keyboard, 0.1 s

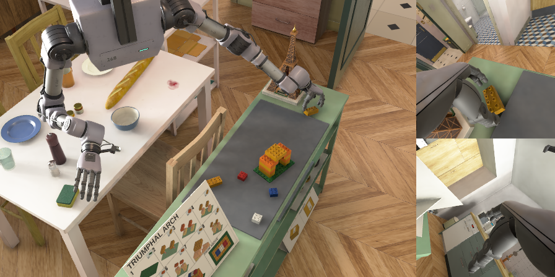R -426 1253 948, -18 71 -68, 33 -61 -72, 96, tips 15 -12 123, 26 105 124, 5 106 125, -16 106 122, -40 102 103. L 456 1525 1653, -5 99 -10, -88 -9 -47, 78, tips 15 0 124, 25 -93 125, 5 -94 125, -11 -40 66, -27 -38 59. Base. Camera 2356, -2 72 69, 100 3 0

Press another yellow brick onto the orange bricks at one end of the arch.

L> f3 x10 thumb 0 -1 0 index 0 1 0 middle 0 1 0
